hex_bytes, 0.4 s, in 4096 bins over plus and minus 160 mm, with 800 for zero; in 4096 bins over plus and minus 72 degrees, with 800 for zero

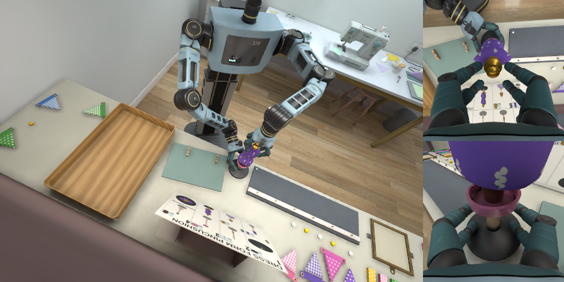R 306 896 401, 34 34 -88, -93 0 -36, 59, tips 19 -38 131, 19 38 131, -19 37 131, -19 -38 131. L 299 669 383, 1 100 -1, 90 -1 -44, 35, tips 18 25 131, 19 -26 131, -19 -25 131, -19 25 131. Base. Camera 937, 14 85 51, 99 -16 0

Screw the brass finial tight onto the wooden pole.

8008008008008008007838008008008008008008008008008008008008328A08078037FD36EAFD800800800800800800800800800800800800800800800
